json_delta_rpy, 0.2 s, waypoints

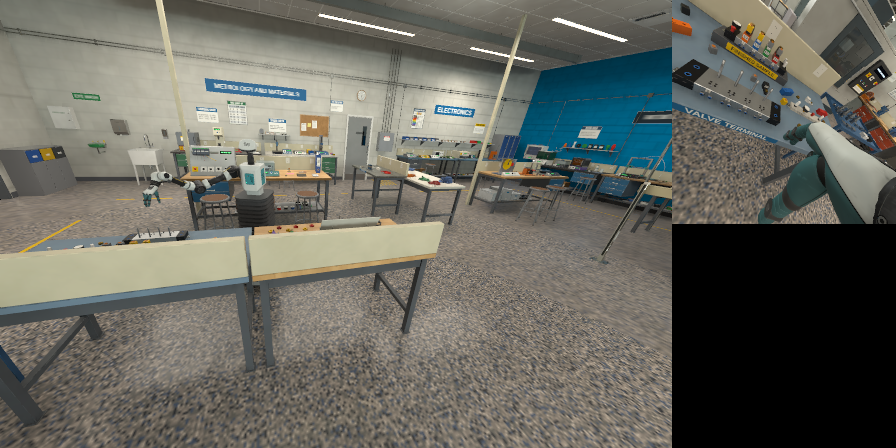R 575 -581 181, 8 -2 -100, 100 2 8, 96, tips 15 -12 123, 23 106 124, 6 106 125, -10 40 66, -21 39 60. Base. Camera 2197 877 819, -92 -1 -40, -4 100 6

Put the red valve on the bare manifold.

{"arm": {"position": {"x": 11.4, "y": 25.5, "z": -29.2}, "rotation": {"roll": 0.8, "pitch": 3.5, "yaw": 5.5}, "thumb": {"thumb_x": -0.2, "thumb_y": 0.3, "thumb_z": 0.1}, "index": {"index_x": -0.2, "index_y": 0.1, "index_z": -0.1}, "middle": {"middle_x": 0.1, "middle_y": 0.0, "middle_z": 0.0}, "ring": {"ring_x": -0.1, "ring_y": 0.1, "ring_z": 0.0}, "little": {"little_x": 0.2, "little_y": 0.0, "little_z": 0.0}}, "base": {"forward": 0.4, "left": -0.1, "turn_left": 0.0}}
